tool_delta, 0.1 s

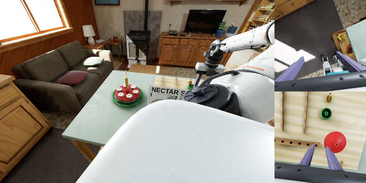R 388 412 511, -1 100 0, 97 1 -24, 44. L -431 118 -56, 0 100 0, 47 0 88, 128. Base. Head -62 40. Camera 527, 0 64 77, 100 0 0

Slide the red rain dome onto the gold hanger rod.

R505549513499500498500 L500500500500500500500 B500500500 E500500
